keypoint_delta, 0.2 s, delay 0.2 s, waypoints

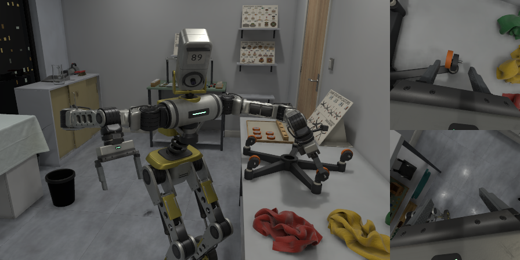R -227 451 865, 23 93 -30, -79 0 -61, 110. L 505 514 1121, 49 87 -7, -14 0 -99, 68. Base. Camera 634, 0 31 95, 100 0 0

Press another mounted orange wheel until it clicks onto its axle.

R500500499500500501501500500 L519533499502498498502498498 B500500500
